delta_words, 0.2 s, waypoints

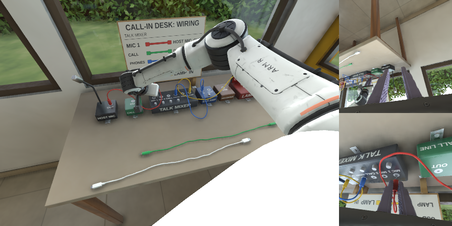R -86 446 572, 16 70 70, -97 0 22, 13. L -490 337 18, 13 57 81, -99 0 16, 32. Base. Head -33 46. Camera 532, 0 72 69, 100 0 0

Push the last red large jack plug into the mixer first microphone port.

R right 1 down 12 tipaway 0 close 13 L away 1 B500500500 E500500
